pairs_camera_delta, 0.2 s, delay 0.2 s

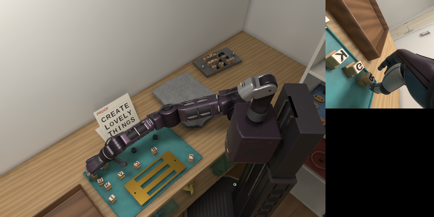R -310 286 1312, -32 49 81, -75 39 -53, 22, tips 12 15 104, 12 63 106, 5 36 62, -8 33 56, -18 32 50. Base. Camera 1246, 1 -65 -76

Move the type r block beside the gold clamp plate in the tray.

position x=+2 y=+5 z=+8 grip=-7 thumb thumb_x=+0 thumb_y=+5 thumb_z=+0 index index_x=+0 index_y=-6 index_z=+0 middle middle_x=+0 middle_y=+0 middle_z=+0 ring ring_x=+0 ring_y=+0 ring_z=+0 little little_x=+0 little_y=+0 little_z=+0 | base forward=+0 left=+0 turn_left=+0.0
